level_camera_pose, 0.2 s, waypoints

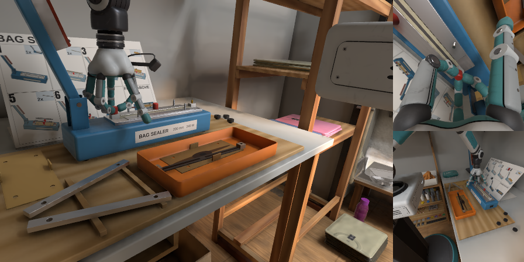R -191 166 572, 0 100 0, -75 0 -66, 11, tips 0 -13 131, 99 -32 140, 8 11 131, -8 11 131, -90 -30 145. Base. Camera 264, 2 33 94, 100 -6 0
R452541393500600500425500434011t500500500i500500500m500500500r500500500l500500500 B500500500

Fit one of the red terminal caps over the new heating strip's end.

R452543393500600500425500434000t500506496i500499499m496495497r503495497l501501500
